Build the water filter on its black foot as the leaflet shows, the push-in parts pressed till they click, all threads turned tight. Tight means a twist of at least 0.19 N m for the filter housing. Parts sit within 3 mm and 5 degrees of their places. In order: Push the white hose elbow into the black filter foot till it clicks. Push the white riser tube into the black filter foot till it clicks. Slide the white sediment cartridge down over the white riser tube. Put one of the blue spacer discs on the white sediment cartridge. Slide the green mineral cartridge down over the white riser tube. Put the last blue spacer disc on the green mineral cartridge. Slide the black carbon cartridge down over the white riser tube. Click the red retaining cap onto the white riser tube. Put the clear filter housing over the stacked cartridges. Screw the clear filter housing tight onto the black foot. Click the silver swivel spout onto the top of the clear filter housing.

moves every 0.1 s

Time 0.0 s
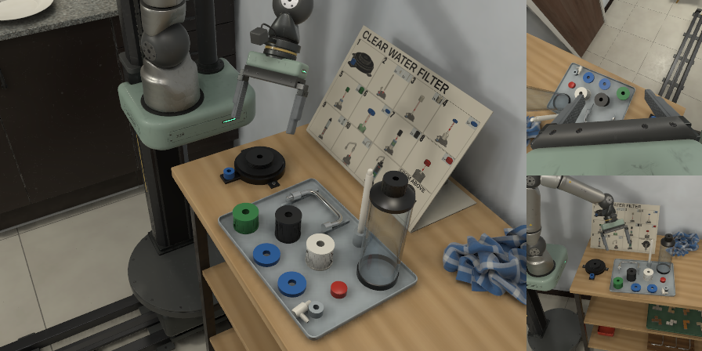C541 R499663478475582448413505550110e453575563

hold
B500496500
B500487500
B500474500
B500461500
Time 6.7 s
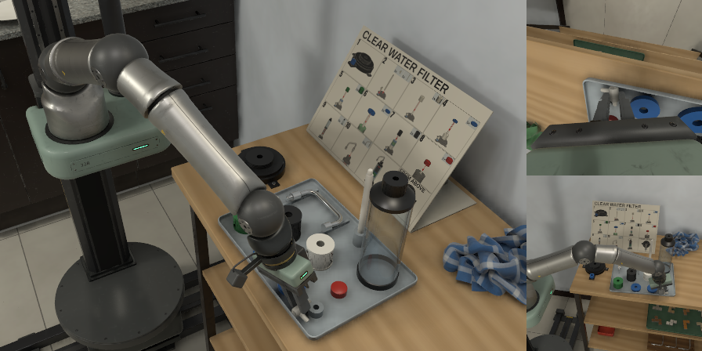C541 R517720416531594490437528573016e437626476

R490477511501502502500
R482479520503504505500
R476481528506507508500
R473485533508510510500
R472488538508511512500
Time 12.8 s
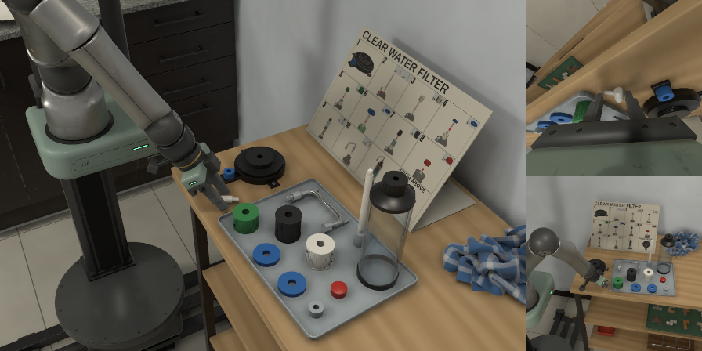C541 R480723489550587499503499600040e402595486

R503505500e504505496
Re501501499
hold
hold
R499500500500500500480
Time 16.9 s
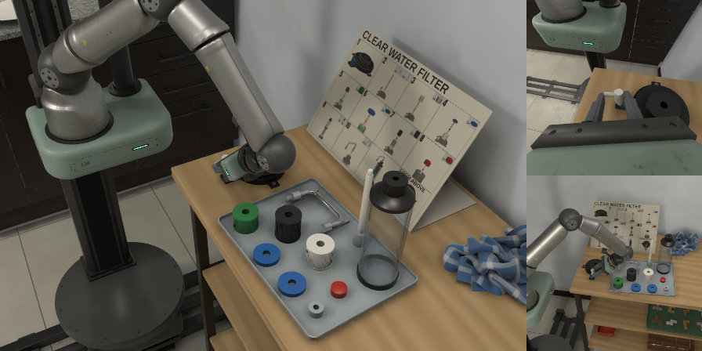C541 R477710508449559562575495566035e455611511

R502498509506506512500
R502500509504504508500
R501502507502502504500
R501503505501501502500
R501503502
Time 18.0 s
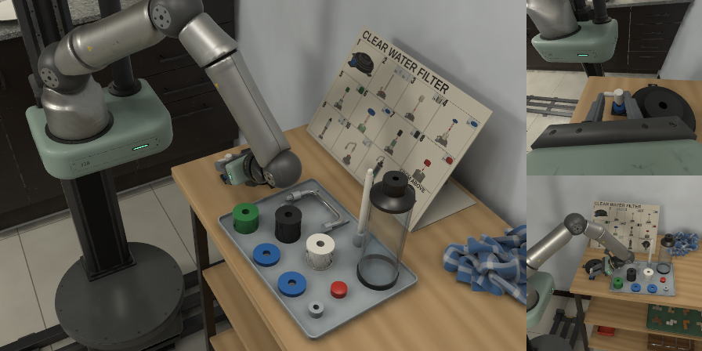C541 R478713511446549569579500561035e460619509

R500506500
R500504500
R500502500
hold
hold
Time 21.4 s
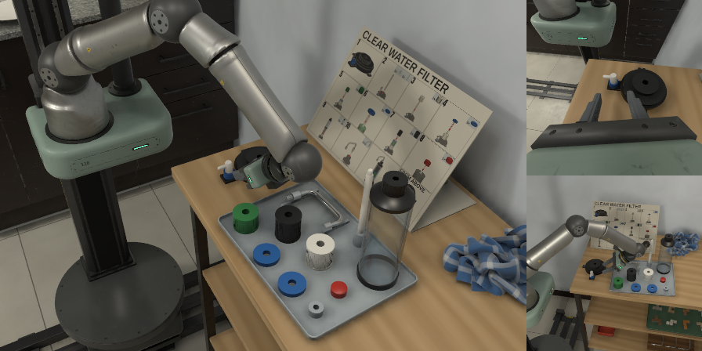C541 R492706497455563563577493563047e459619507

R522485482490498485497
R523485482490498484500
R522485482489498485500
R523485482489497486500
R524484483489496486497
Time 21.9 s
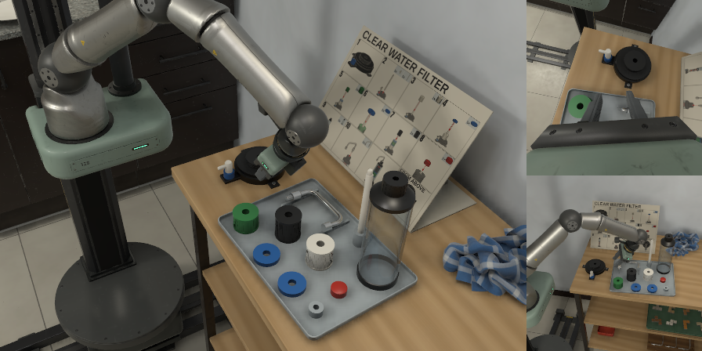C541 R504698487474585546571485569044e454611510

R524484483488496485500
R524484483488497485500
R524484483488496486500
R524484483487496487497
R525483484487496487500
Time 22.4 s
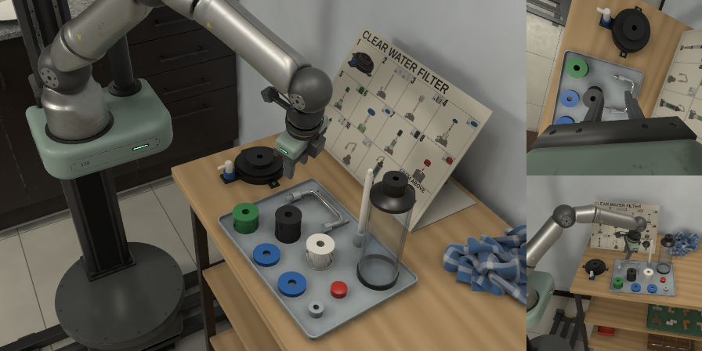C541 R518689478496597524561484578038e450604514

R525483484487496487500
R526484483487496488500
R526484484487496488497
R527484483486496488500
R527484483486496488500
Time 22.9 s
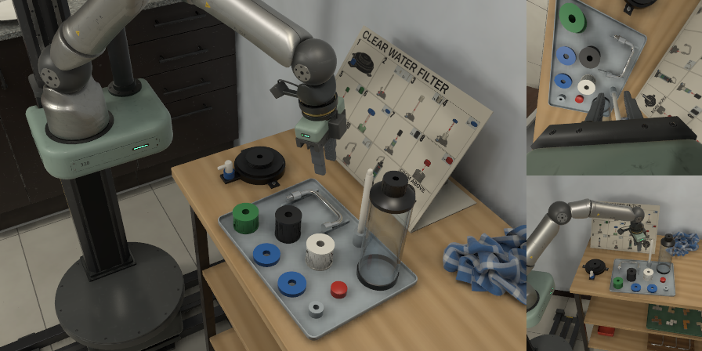C541 R532680468518598499551491585035e448601517

R530487483487496490500
R531491483489497492500
R525499487493499495500
R517505492497500498500
R510506496499500499500
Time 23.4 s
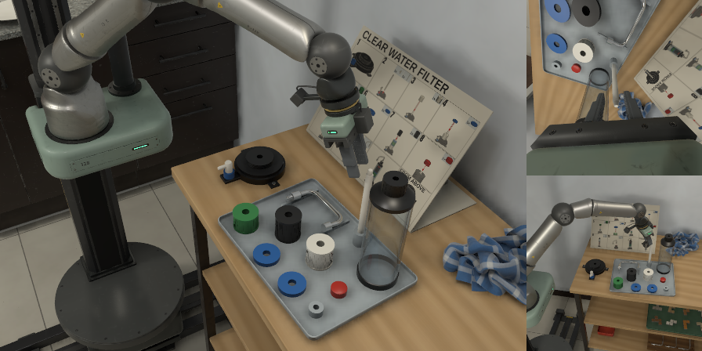C541 R546676461530594484547500588035e453606517

R504505498
hold
hold
hold
hold
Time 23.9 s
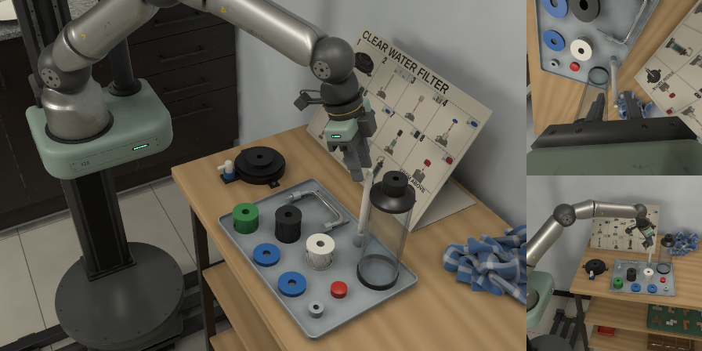C541 R547678460530594484547500588035e454607517

R503509499e505505502
R506519497
R508525496
R508524495
R507519497
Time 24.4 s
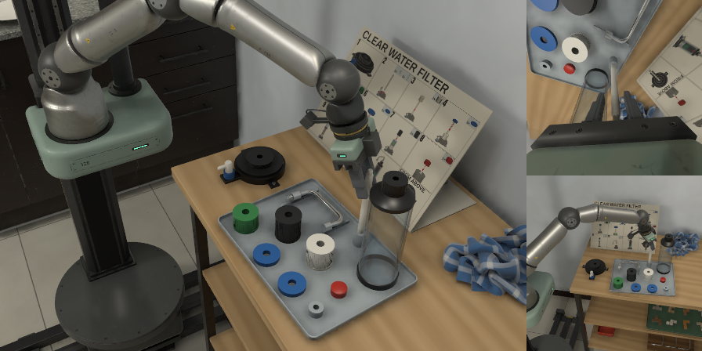C541 R551688459530594484547500588035e458612515

R504513498
R501505499
hold
hold
R500500500500500500466
hold
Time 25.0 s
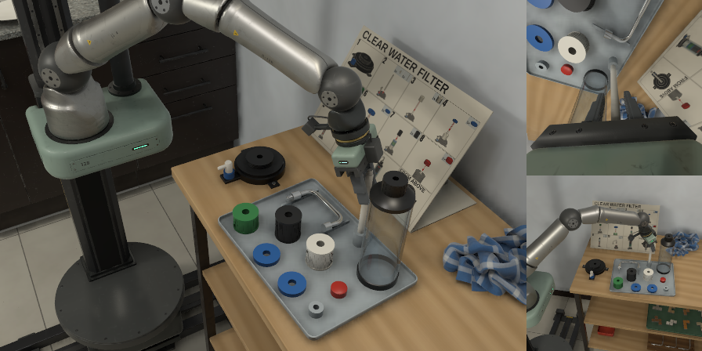C541 R551691458530594484547500588026e459614515

hold
hold
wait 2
R500491500
R500481500
R500473500
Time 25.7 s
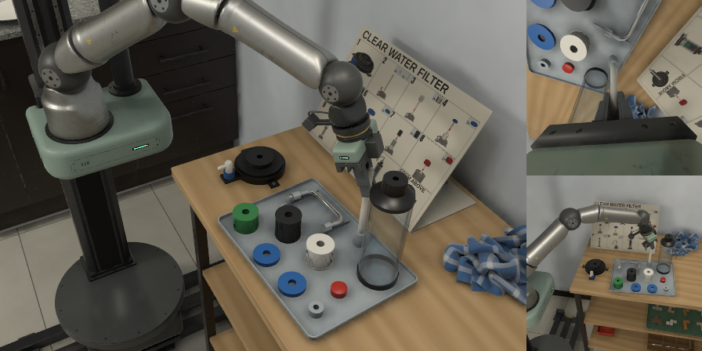C541 R551687458530594484547500588013e458613515

R499472502
R493475508500499500500
R487480515
R480484524500498500500
R475488531500496500500
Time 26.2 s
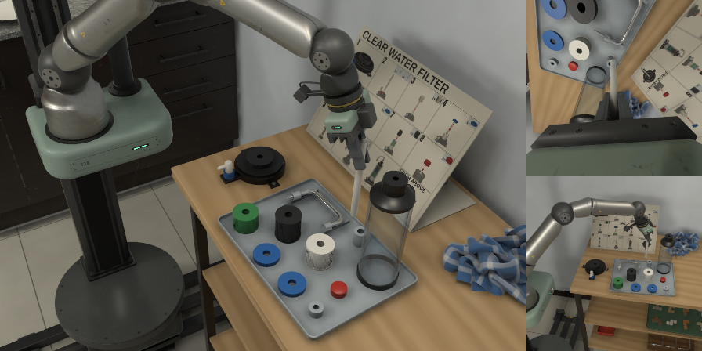C541 R546674465531594485545500589013e451603520

R470490536500495500500
R469492538500495501500
R468495539500494501500
R468497540501494501500
R468498540501495500500
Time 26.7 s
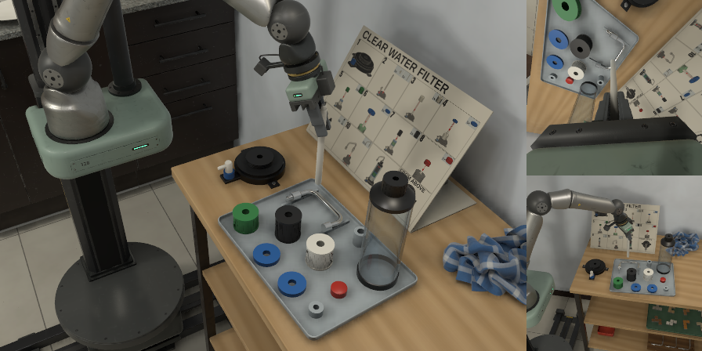C541 R529670486532594488536500593013e433586531

R468500539500495500500
R467502539500494501500
R468503539501494501500
R468505539501494500500
R469508538500495500500
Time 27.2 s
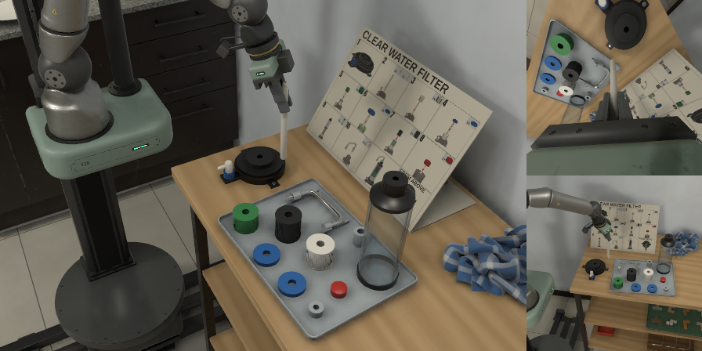C541 R511672508534594492525499597013e414577539

R472512534500496501500
R476514529500497501500
R484514519
R491512511
R497509504
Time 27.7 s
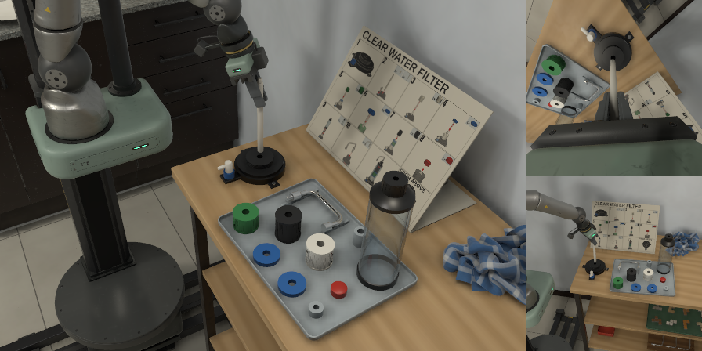C541 R500679521534594493521500598013e405575542

R499505501
hold
hold
hold
R500505500
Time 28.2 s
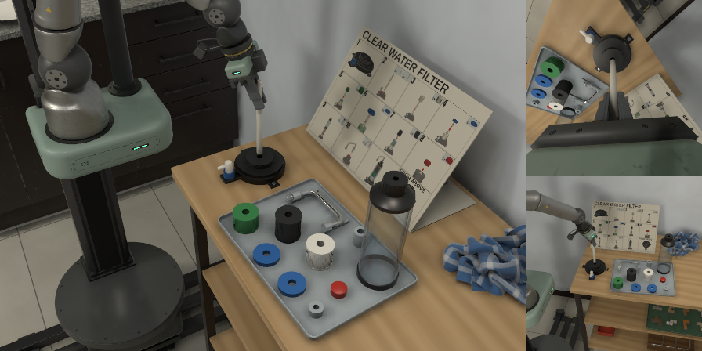C541 R499680521534594493521500598013e406575542

R499509500500500499500
R499509500
R500507500
hold
R500501500
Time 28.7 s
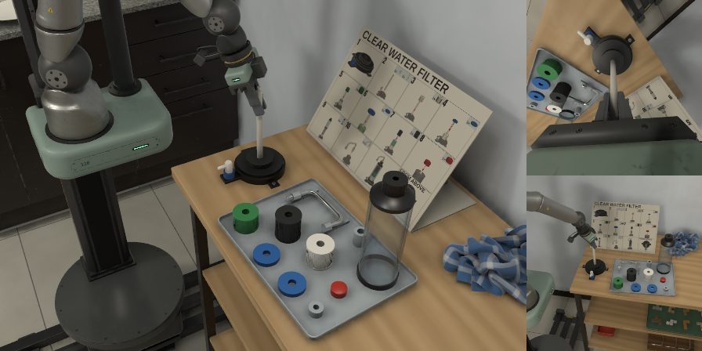C541 R499684521534594493521500598013e408576542

hold
hold
R500505500
R500510500
R500511500
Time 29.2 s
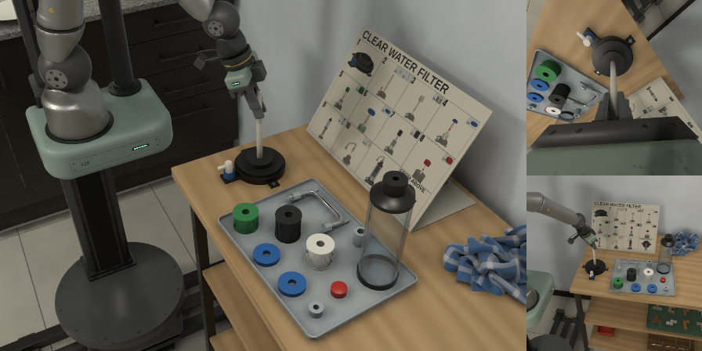C541 R499687521534594493521500598013e409576542

R500511500
R500509500500500501500
R500512500
hold
R499512500
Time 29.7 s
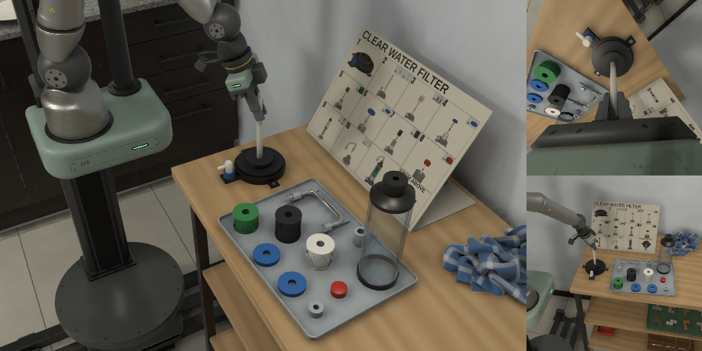C541 R500688521534594493521500598013e411576541

hold
hold
R499507500
R499502500500500500500
R499500500
R499498500
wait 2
R499499500
R499500500500500500514
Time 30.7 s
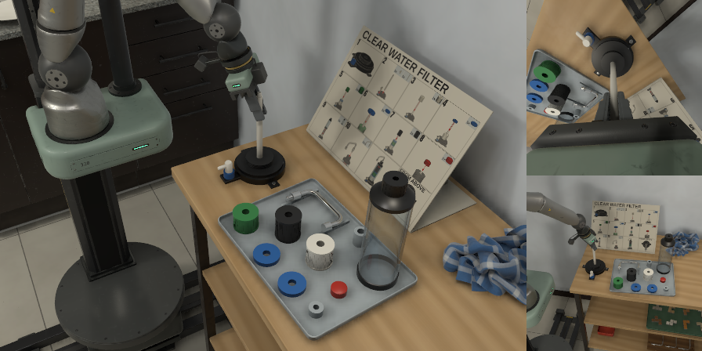C541 R500688521534594493521500598013e410576541

hold
hold
hold
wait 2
R508496497
R517492493500500500506
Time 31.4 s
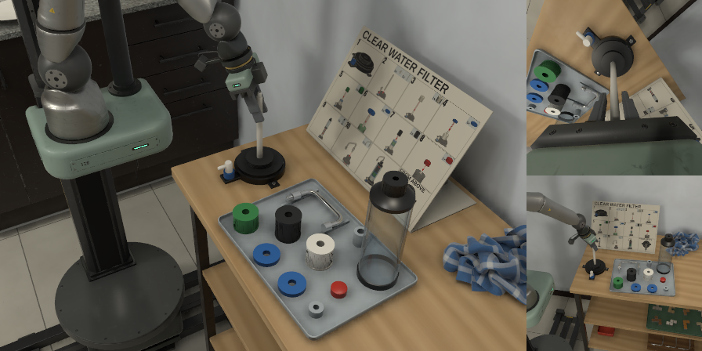C541 R501687521534594493521500598027e411577541

R530492485500500499500e520506499
R539494477500500498508
R540497471499500497500
R535499465499501495507
R528500463499501494500
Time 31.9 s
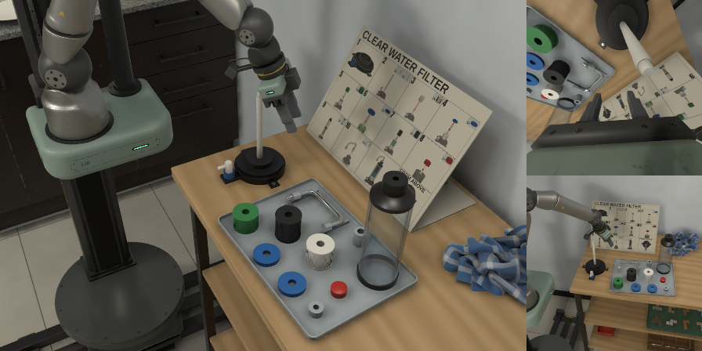C541 R519684507538592492522500598046e425582537

R522502460498501495507
R515504457498501495500
R509505455499501495509
R501507451499501494500
R495509450499501494508
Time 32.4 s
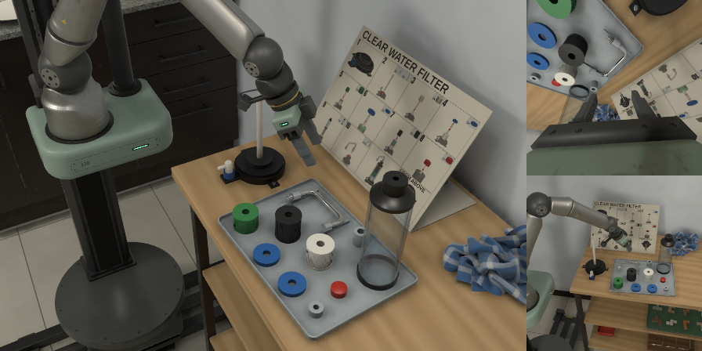C541 R526687483547588489523500597062e431587524

R490511450499501494500
R487514451498501494506
R485518454498501495500
R486520459499501495500
R492520468499501496500
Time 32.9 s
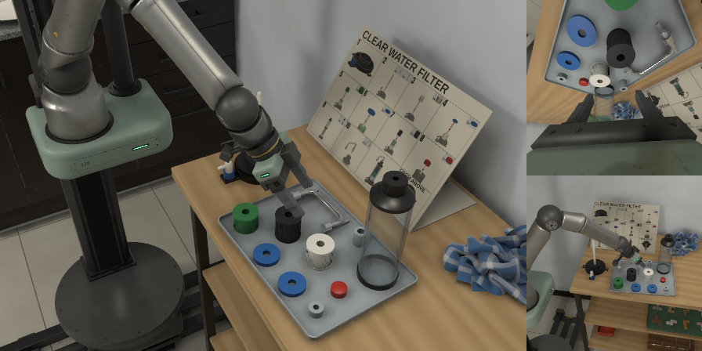C541 R520695457555582486525500597076e426592504

R497520476499501497500
R502519486
R504516491
R505510496
R503505498
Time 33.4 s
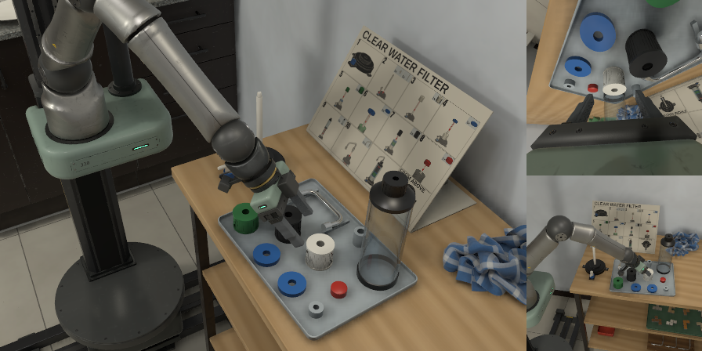C541 R520704449557581485526500597076e427599494

R501502500
hold
hold
hold
R506508498
R512516497
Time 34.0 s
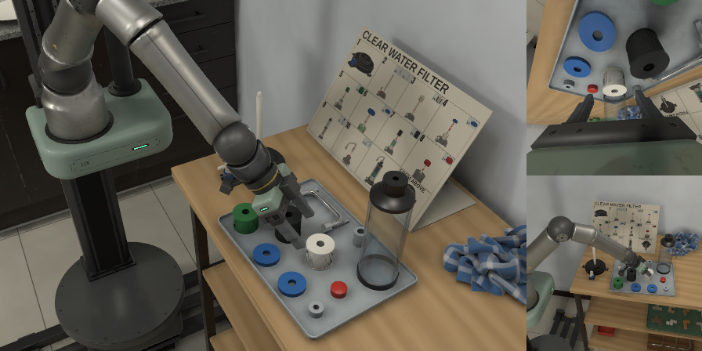C541 R522706449557581485526500597076e429600493

R515522497
R515521497
R512517497
R507510498
R503504499
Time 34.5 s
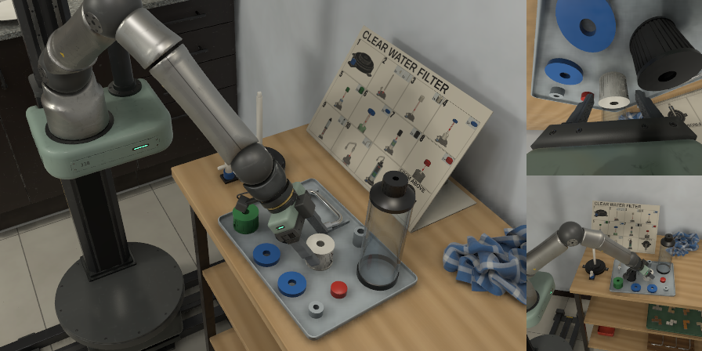C541 R528716447557581485526500597076e436608489

hold
hold
hold
R499500500500500500473
hold
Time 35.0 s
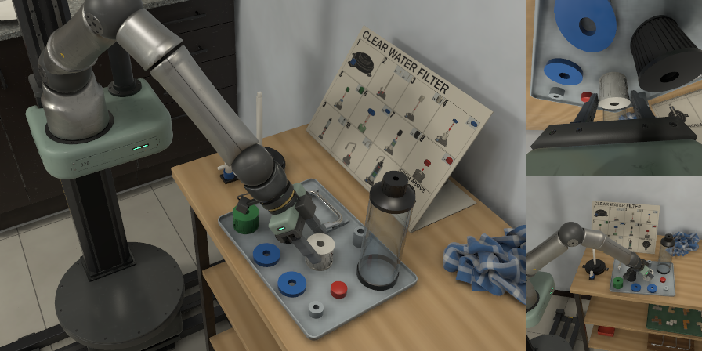C541 R528716447557581485526500597054e436609489

hold
hold
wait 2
R500490501
R499480502
R497471507
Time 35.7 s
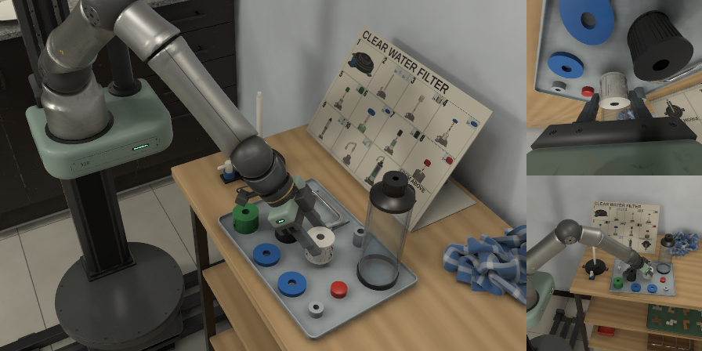C541 R528710448557581485526500597054e435606491

R495467514500501500500
R492464522500502500500e491472533
R489464527500503500500e489470537
R487465531500503500500e486471539
R485467534500503500500
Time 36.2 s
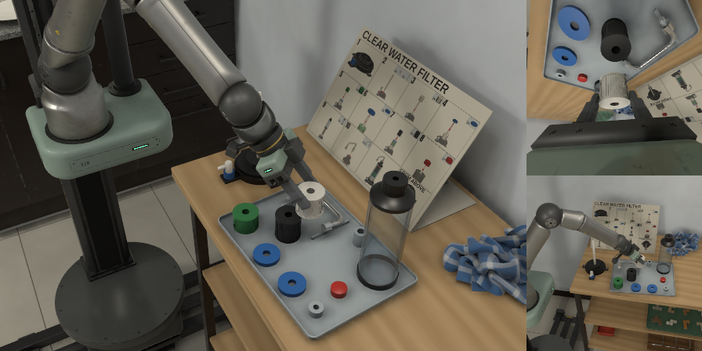C541 R522690462557580482530500595054e428591509

R485469536500504501500
R485470537500504501500
R485471538501503500500
R484472538501503500500
R484473539500504500500
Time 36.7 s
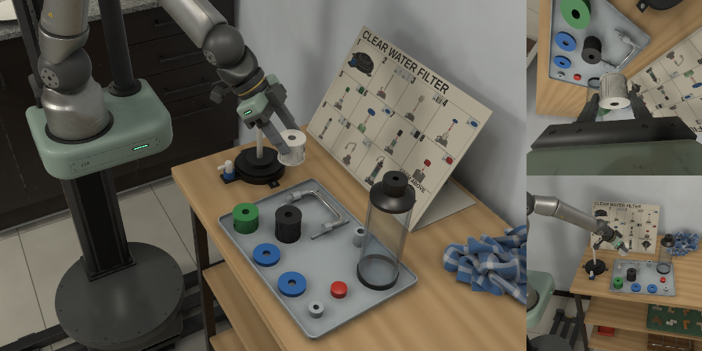C541 R514674483555581479537499593054e416579531

R484474541500504500500
R484476541500503501500
R484478540500503501500
R484479542500504500500
R483481543500504500500
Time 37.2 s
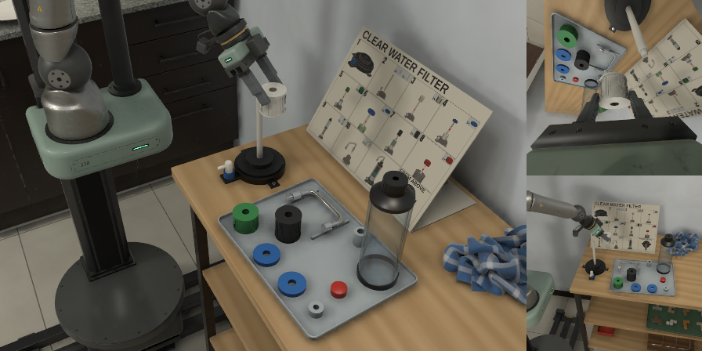C541 R504661506554581475543500590054e397574542

R483486541500503500500
R485491537
R489499527501501500500
R494505516
R498507507
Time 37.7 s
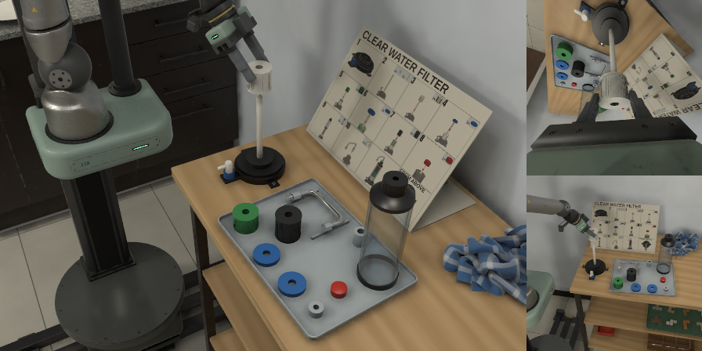C541 R498659521553581474545500589054e386574544

R500504503
R500502501
hold
hold
R500506500
R500513500
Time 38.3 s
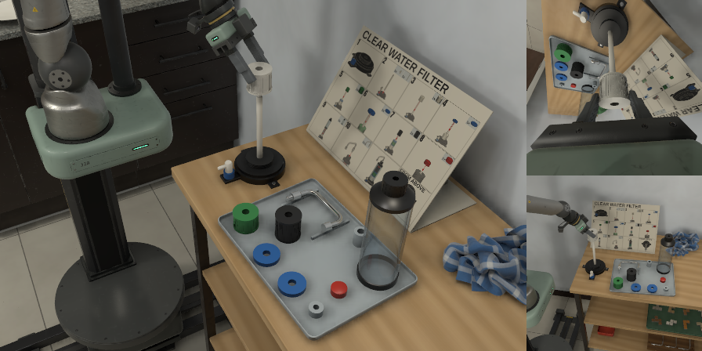C541 R498661521553581474545499589054e387574544

R500516500
R500517500
R500525500
R501533500
R501538500
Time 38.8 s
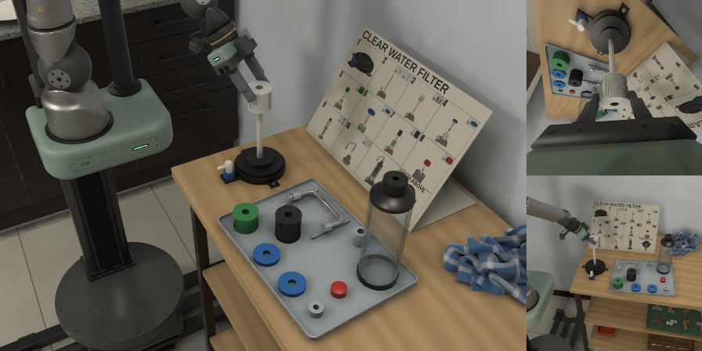C541 R499674521553581474545500589054e395574544

R500540500
R499538500
R499533500
R500529500
R500529500
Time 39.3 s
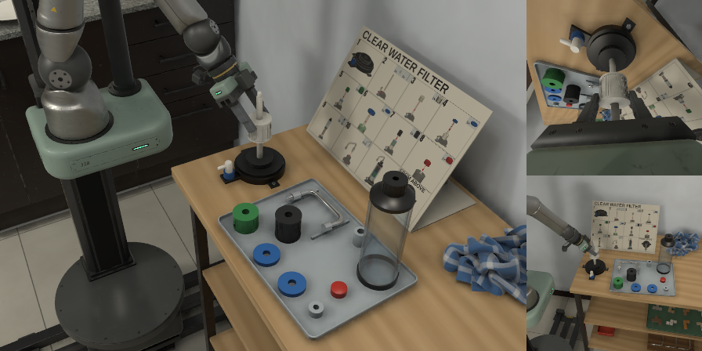C541 R498694521553581474545500589054e411577545

R500530500
R500531500
R500523500
R501513501
R500505501
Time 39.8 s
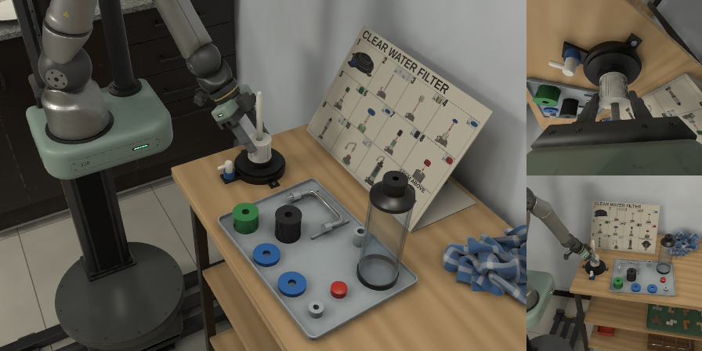C541 R499707521553581474545499589054e424581541

hold
hold
R500500500500500500515
hold
hold
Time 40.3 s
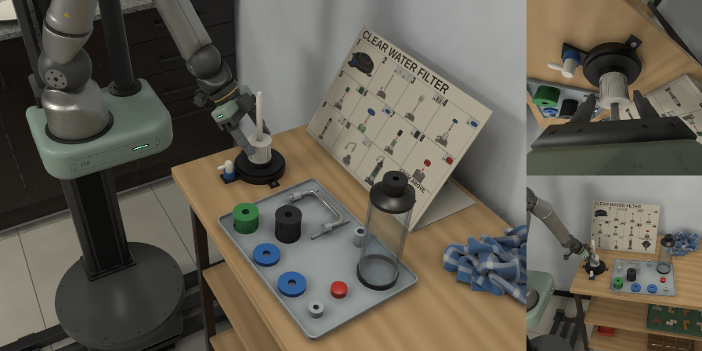C541 R499708521553580474545499589069e424581540

hold
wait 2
R494492502
R488482504
R483473502500499500500
R482470498500498501500
